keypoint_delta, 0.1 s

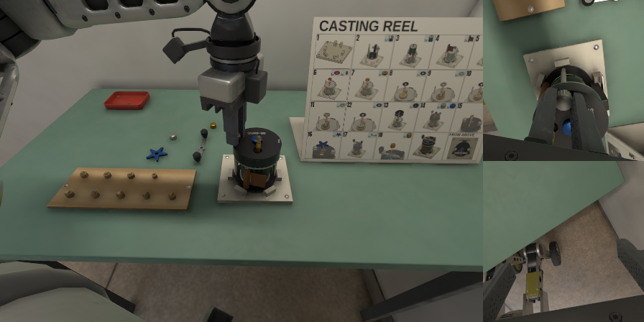R 465 127 121, 0 100 0, 93 0 -37, 110. L -10 225 290, 0 100 0, 44 0 90, 16. Base. Head 22 45. Camera 1202, 0 71 70, 100 0 0

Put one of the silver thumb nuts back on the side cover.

R500500500 L500501500501500479499500521 B500500500
